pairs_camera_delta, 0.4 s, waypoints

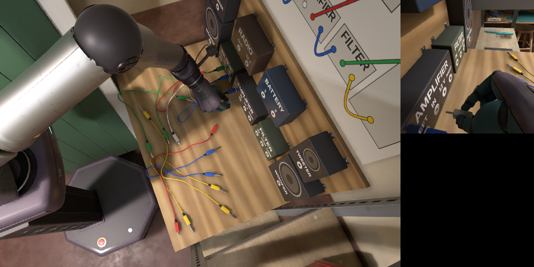R 88 -104 852, 58 8 81, 28 92 -29, 0, tips 17 37 124, 16 57 125, 6 45 62, -10 43 56, -22 42 51. Base. Camera 892, 4 -30 -95

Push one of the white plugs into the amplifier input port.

position x=+2 y=-1 z=+0 rotation rx=-0.1 ry=-0.2 rz=+0.3 thumb thumb_x=-1 thumb_y=+8 thumb_z=-3 index index_x=+1 index_y=-9 index_z=-3 middle middle_x=+0 middle_y=+0 middle_z=+0 ring ring_x=+0 ring_y=+0 ring_z=+0 little little_x=+1 little_y=-1 little_z=+1 | base forward=+0 left=+0 turn_left=+0.0
